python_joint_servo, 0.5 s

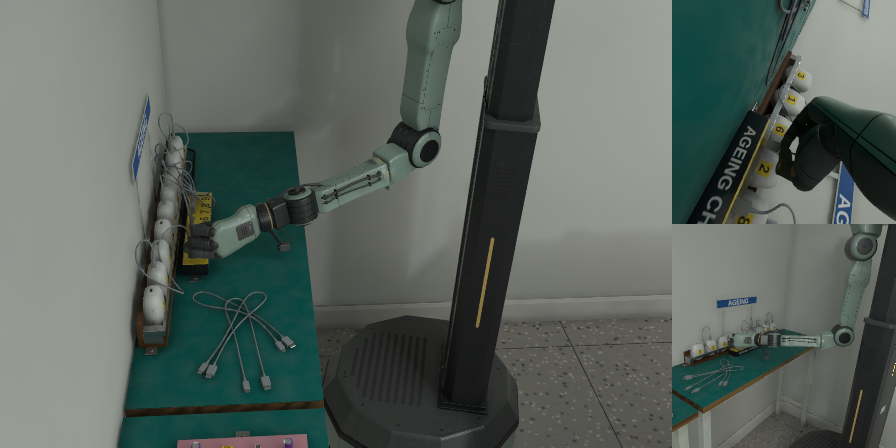R joints -46 -4 90 -73 -18 -3, 558 338 76, 96 -15 -24, 17 98 7, 0, tips 20 47 129, 25 64 132, 8 54 75, -13 52 67. Torso joints 695. Base. Camera 45 1732 1114, 11 -82 -56, -99 -15 4
arm.servo_j([-0.804, -0.069, 1.575, -1.283, -0.319, -0.050])
arm.gripper.move(0.000)
arm.move_thumb(0.020, 0.047, 0.129)
arm.move_index(0.025, 0.064, 0.132)
arm.move_middle(0.008, 0.054, 0.075)
arm.move_ring(-0.013, 0.052, 0.067)
torso.move(0.695)
base.move(0.000, 0.000, 0.000)

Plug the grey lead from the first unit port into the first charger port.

arm.servo_j([-0.790, -0.053, 1.567, -1.232, -0.309, -0.104])
arm.move_thumb(0.023, 0.052, 0.126)
arm.move_index(0.026, 0.057, 0.129)
arm.move_ring(-0.013, 0.052, 0.068)
